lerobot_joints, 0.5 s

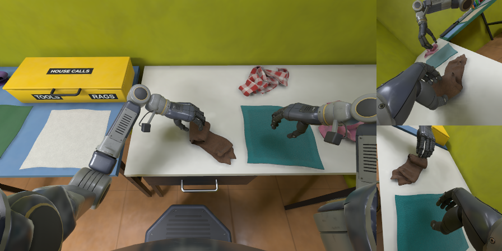R joints 88 43 -67 104 72 -90 -44, 402 -331 889, 0 0 -100, 70 71 0, 40, tips 15 19 125, 21 75 125, 4 74 125, -13 75 122, -28 77 109. L joints 21 30 -43 77 77 -81 -73, 446 -20 831, -3 -37 -93, 7 92 -38, 41, tips 15 -19 124, 21 -75 125, 4 -75 125, -13 -76 121, -27 -78 109. Torso joints 558. Base. Head 0 58. Camera 101 -1 1405, 53 0 -85, 0 -100 0
{"right_j1.pos": 88.2, "right_j2.pos": 43.1, "right_j3.pos": -66.9, "right_j4.pos": 103.8, "right_j5.pos": 71.9, "right_j6.pos": -90.3, "right_j7.pos": -44.3, "right_grip.pos": 42, "right_thumb_x.pos": 14.8, "right_thumb_y.pos": 19.2, "right_thumb_z.pos": 124.7, "right_index_x.pos": 21.4, "right_index_y.pos": 74.5, "right_index_z.pos": 125.4, "right_middle_x.pos": 4.2, "right_middle_y.pos": 74.2, "right_middle_z.pos": 125.4, "right_ring_x.pos": -12.9, "right_ring_y.pos": 75.2, "right_ring_z.pos": 121.8, "right_little_x.pos": -27.8, "right_little_y.pos": 76.9, "right_little_z.pos": 109.1, "left_j1.pos": 21.2, "left_j2.pos": 30.1, "left_j3.pos": -42.6, "left_j4.pos": 77.4, "left_j5.pos": 76.6, "left_j6.pos": -81.4, "left_j7.pos": -73.0, "left_grip.pos": 43, "left_thumb_x.pos": 15.4, "left_thumb_y.pos": -19.1, "left_thumb_z.pos": 123.7, "left_index_x.pos": 21.0, "left_index_y.pos": -74.8, "left_index_z.pos": 125.1, "left_middle_x.pos": 3.8, "left_middle_y.pos": -75.2, "left_middle_z.pos": 125.1, "left_ring_x.pos": -12.7, "left_ring_y.pos": -75.8, "left_ring_z.pos": 121.2, "left_little_x.pos": -27.5, "left_little_y.pos": -78.4, "left_little_z.pos": 109.4, "t1.pos": 558.0, "forward.pos": 0.0, "left.pos": 0.0, "turn_left.pos": 0.0, "pan.pos": -0.1, "tilt.pos": 58.0}

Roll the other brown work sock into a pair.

{"right_j1.pos": 88.2, "right_j2.pos": 43.1, "right_j3.pos": -66.9, "right_j4.pos": 103.8, "right_j5.pos": 71.9, "right_j6.pos": -90.3, "right_j7.pos": -44.3, "right_grip.pos": 42, "right_thumb_x.pos": 14.9, "right_thumb_y.pos": 19.3, "right_thumb_z.pos": 124.7, "right_index_x.pos": 21.4, "right_index_y.pos": 74.6, "right_index_z.pos": 125.3, "right_middle_x.pos": 4.3, "right_middle_y.pos": 74.9, "right_middle_z.pos": 125.4, "right_ring_x.pos": -13.0, "right_ring_y.pos": 75.4, "right_ring_z.pos": 121.9, "right_little_x.pos": -27.7, "right_little_y.pos": 77.1, "right_little_z.pos": 109.0, "left_j1.pos": 20.9, "left_j2.pos": 28.7, "left_j3.pos": -42.6, "left_j4.pos": 73.9, "left_j5.pos": 76.2, "left_j6.pos": -79.9, "left_j7.pos": -77.4, "left_grip.pos": 43, "left_thumb_x.pos": 15.5, "left_thumb_y.pos": -18.7, "left_thumb_z.pos": 123.8, "left_index_x.pos": 20.9, "left_index_y.pos": -75.0, "left_index_z.pos": 125.2, "left_middle_x.pos": 3.8, "left_middle_y.pos": -75.4, "left_middle_z.pos": 125.1, "left_ring_x.pos": -12.7, "left_ring_y.pos": -75.6, "left_ring_z.pos": 121.2, "left_little_x.pos": -27.4, "left_little_y.pos": -78.8, "left_little_z.pos": 109.4, "t1.pos": 558.0, "forward.pos": -0.1, "left.pos": -0.1, "turn_left.pos": 0.0, "pan.pos": 0.0, "tilt.pos": 58.0}
